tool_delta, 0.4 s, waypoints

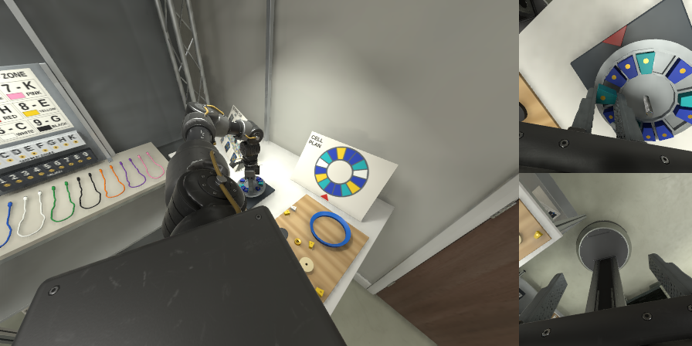R 268 388 -67, 0 100 0, 39 0 -92, 110. L -44 632 618, 0 98 -21, 3 21 98, 24. Base. Head 67 41. Camera 720, 0 66 75, 100 0 0

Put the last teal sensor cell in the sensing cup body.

R500500500 L500506516499500500493 B500500500
